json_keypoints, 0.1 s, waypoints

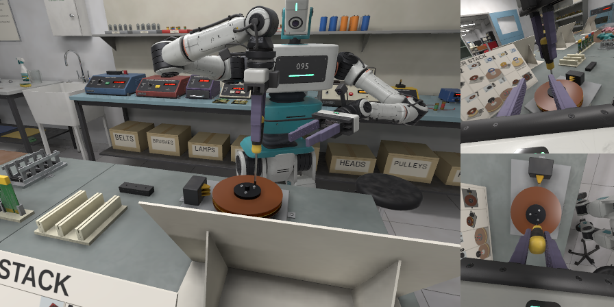R 449 -267 233, 1 -1 -100, -87 49 -2, 29. L 451 -141 209, 35 -92 -16, -94 -34 -9, 52. Base. Camera 1046 -474 463, -89 20 -41, 22 97 -1
{"right": {"points": [447.8, -266.0, 353.1, 470.5, -279.3, 233.5, 428.4, -255.3, 232.7]}, "left": {"points": [408.4, -30.6, 228.6, 417.1, -153.5, 206.0, 484.4, -129.0, 212.8]}, "base": [0.0, 0.0, 0.000]}

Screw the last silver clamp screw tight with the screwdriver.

{"right": {"points": [445.8, -267.5, 351.1, 465.2, -258.6, 231.4, 429.8, -275.1, 230.8]}, "left": {"points": [409.1, -31.0, 228.6, 417.8, -154.0, 206.4, 485.1, -129.4, 213.3]}}
